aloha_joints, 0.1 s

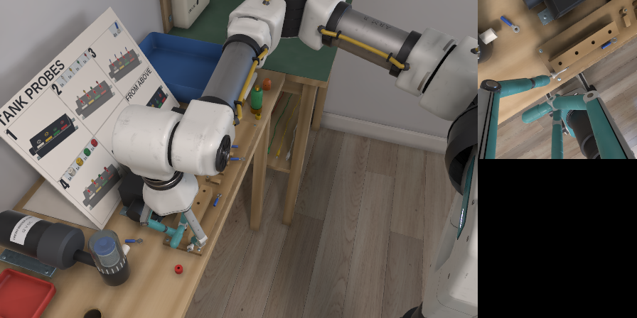R joints 104 13 -94 114 97 -95 -117, 471 54 81, 0 -18 -98, -80 -59 11, 42, tips 0 -20 200, -37 -21 155, -17 10 200. Torso joints 265. Base. Camera 204 397 741, 29 -61 -73, -90 -44 1
[1.808, 0.233, -1.638, 1.989, 1.694, -1.663, -2.040, 0.24, 0.000, -0.020, 0.200, -0.037, -0.021, 0.155, -0.017, 0.010, 0.200, 0.265, 0.000, 0.000, 0.000]

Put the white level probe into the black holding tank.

[1.754, 0.247, -1.682, 1.996, 1.621, -1.628, -2.118, 0.24, 0.000, -0.020, 0.200, -0.037, -0.022, 0.153, -0.017, 0.010, 0.199, 0.265, 0.000, 0.000, 0.000]
